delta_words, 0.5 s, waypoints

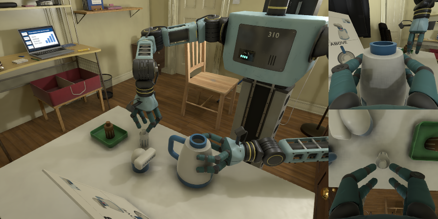R -65 436 600, -1 100 0, -84 0 55, 26, tips 18 -22 131, 19 20 131, -19 21 130, -19 -21 130. L 108 421 443, -100 0 0, 0 0 100, 69, tips 18 42 131, 19 -43 131, -19 -56 131, -19 56 131. Base. Camera 522, 0 52 85, 100 -1 0

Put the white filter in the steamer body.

R left 1 down 12 tipaway 0 close 10t500501501i500498501m500494501r500506501 L left 2 down 1 near 1 tipaway 1 close 14t500473496i498542491m498539499r499464499 B500500500
